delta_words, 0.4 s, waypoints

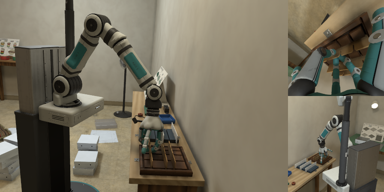R 65 496 898, 0 96 -28, 100 0 2, 12, tips 0 -14 146, 112 -36 129, 9 11 147, -8 12 146, -112 -36 129. Base. Camera 551, 2 27 96, 100 -7 0

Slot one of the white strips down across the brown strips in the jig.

R up 36 away 28 tipaway 0 open 1t500499500i500500500m500500500r499500500l500500500
